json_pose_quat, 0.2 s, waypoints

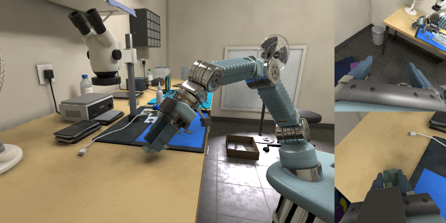R 753 -206 45, 70 -6 -71, -8 -100 0, 41. L 337 248 198, 72 -37 -58, -42 -91 6, 94. Camera 960 213 263, -49 -83 -28, -86 51 -1
{"right": {"position": [0.753, -0.206, 0.045], "rotation": [0.015, 0.925, -0.039, 0.378], "gripper": 0.041}, "left": {"position": [0.337, 0.248, 0.198], "rotation": [0.123, 0.873, -0.176, 0.439], "gripper": 0.094}}

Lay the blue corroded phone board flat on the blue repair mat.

{"right": {"position": [0.717, -0.290, 0.045], "rotation": [0.065, 0.910, -0.157, 0.377], "gripper": 0.036}, "left": {"position": [0.337, 0.247, 0.198], "rotation": [0.123, 0.872, -0.176, 0.439]}}
